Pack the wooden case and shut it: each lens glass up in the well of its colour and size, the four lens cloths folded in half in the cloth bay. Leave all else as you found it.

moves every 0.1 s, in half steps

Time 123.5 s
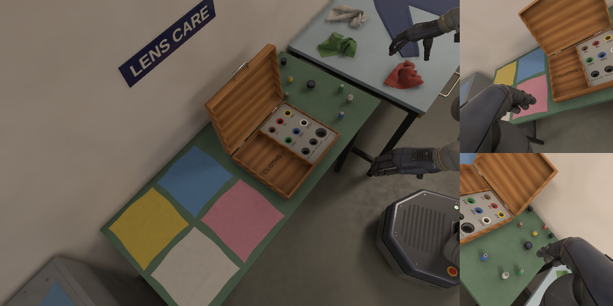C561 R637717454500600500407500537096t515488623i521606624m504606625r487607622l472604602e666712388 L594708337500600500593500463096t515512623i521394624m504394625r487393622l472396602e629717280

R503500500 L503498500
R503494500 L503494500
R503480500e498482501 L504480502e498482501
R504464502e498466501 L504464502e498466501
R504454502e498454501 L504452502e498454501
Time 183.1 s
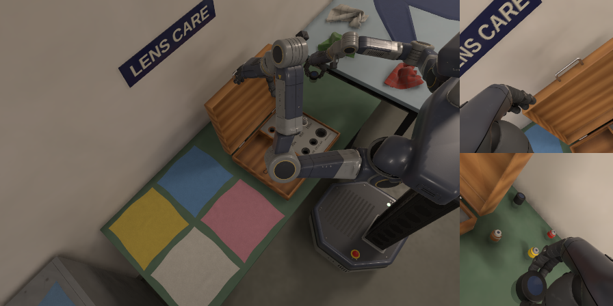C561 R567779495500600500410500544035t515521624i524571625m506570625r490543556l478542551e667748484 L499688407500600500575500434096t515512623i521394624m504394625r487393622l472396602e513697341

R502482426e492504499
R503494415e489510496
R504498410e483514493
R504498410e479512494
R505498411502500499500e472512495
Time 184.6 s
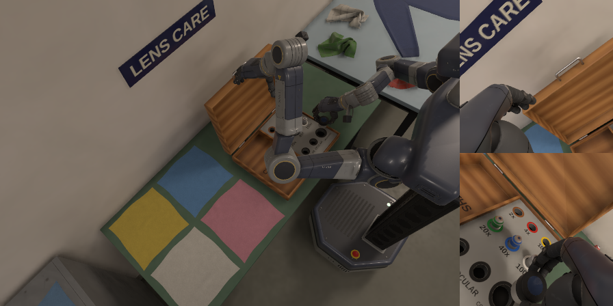C561 R568780430500600500411500545035t515521624i524571625m506570625r490543555l478542551e638756476 L499688406500600500575500434096t515512623i521394624m504394625r487393622l472396602e513697341

R503528479
R502532490
R503532497
R503528500
R503522500
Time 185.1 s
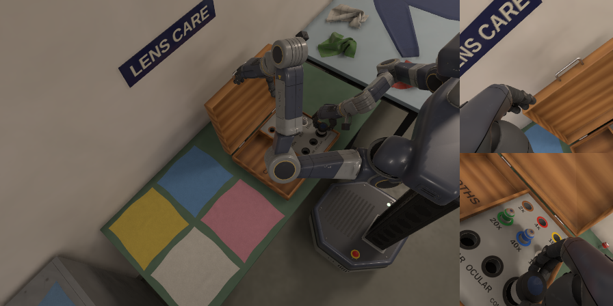C561 R568788428500600500411500545035t515521624i524571625m506570625r490543555l478542551e641760473 L499688406500600500575500434096t515512623i521394624m504394625r487393622l472396602e513697341

R502516499
R502510499
hold
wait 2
R501500502
R501500502498500501500e505494506
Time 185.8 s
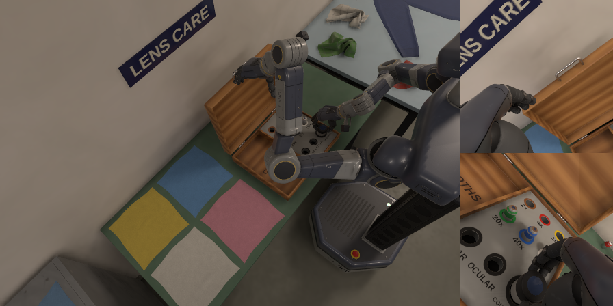C561 R568790428500600500410500545035t515521624i524571625m506570625r490543555l478542551e642761473 L499688406500600500575500434096t515512623i521394624m504394625r487393622l472396602e513697341

R503502503496500501500
R504502502496500501500
R503506500
R503506500
R503506500
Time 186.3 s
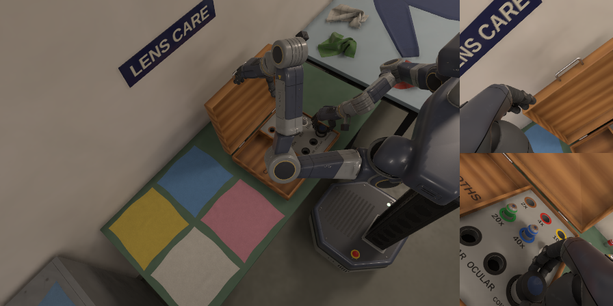C561 R568792428499600498411501545035t515521624i524571625m506570625r490543555l478542551e645760474 L499688406500600500575500434096t515512623i521394624m504394625r487393622l472396602e513697341

R502506499
R502508499
R502508499
R503506500
R503506500
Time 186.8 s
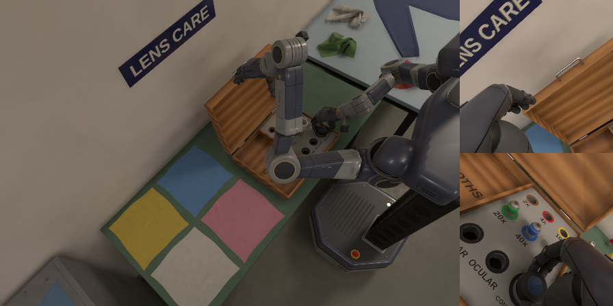C561 R568794428499600498410500545035t515521624i524571625m506570625r490543555l478542551e646761473 L499688406500600500575500434096t515512623i521394624m504394625r487393622l472396602e513697341

R503506500
R502504499
R502502499
hold
hold
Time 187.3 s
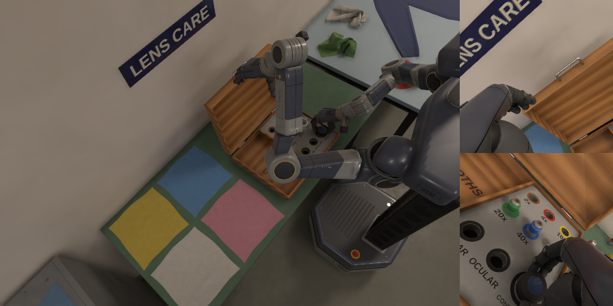C561 R568796428499600498411501545035t515521624i524571625m506570625r490543555l478542551e646761473 L499688406500600500575500434096t515512623i521394624m504394625r487393622l472396602e513697341

hold
Rt501506499i500497499m500497499
Rt500501500i500499500m500499500
Rt500498500i500502500m500502500
Rt500497500i500503500m500503500
Rt500497500i500504500m500504500
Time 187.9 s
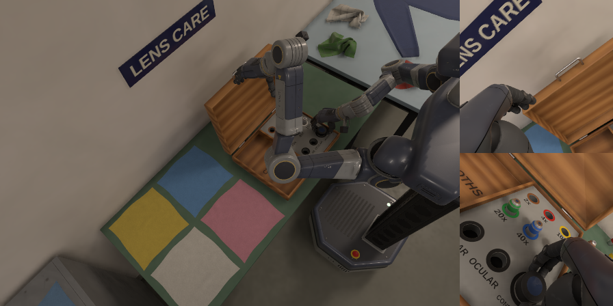C561 R568796428499600498411500545039t516518624i524573625m506572625r490543555l478542551e646761473 L499688406500600500575500434096t515512623i521394624m504394625r487393622l472396602e513697341

R503500500t500493500i500508500m500509500r500499502l500499501
Ri500507500m500509500r500498506l501497503
Rm500506500r500499504l500499504
Rr500497504l500499503
Rr500499505l501499506
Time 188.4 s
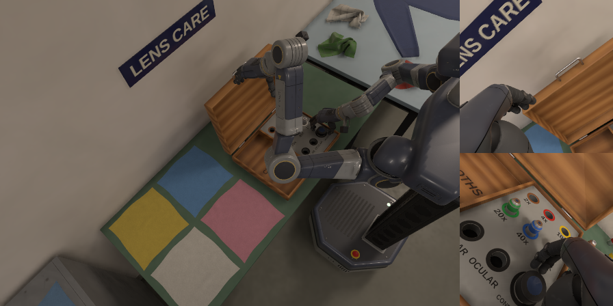C561 R568796428499600498411500545055t515512624i524581625m506582626r490540561l478540555e646761473 L499688406500600500575500434096t515512623i521394624m504394625r487393622l472396602e513697341

hold
Rr500501503
Rr500500502
Rr500500501
hold
R502496499t500505500i500495500m500495500
R502490499
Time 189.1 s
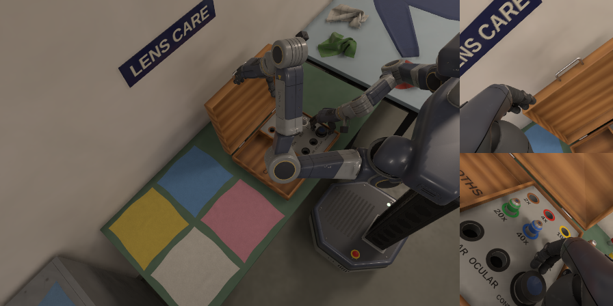C561 R568795428499600498411500545053t515512624i524580625m506581626r490540566l479539559e646761473 L499688406500600500575500434096t515512623i521394624m504394625r487393622l472396602e513697341

R502480499t500505500m500495500
R503468500t500503500i499498500
R503458500t500508499i499496500m500496499r500501498l500501498
R501448502t499501500i499500500m500500499r499500500l500500501e474484509
R499444508500502500500i500501500m500501500r500500501l500500501e474478512
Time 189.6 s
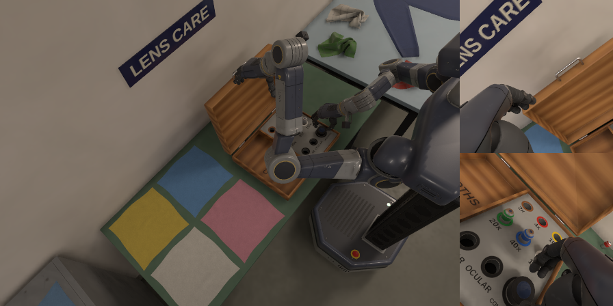C561 R568786429499600498411500545039t515520624i523574625m506574625r490540565l479539559e642759474 L499688406500600500575500434096t515512623i521394624m504394625r487393622l472396602e513697341

R497448521500504500500e481478511
R493460541500508500500
R489476560502512499500
R486490576502514499500
R483498584503516500500
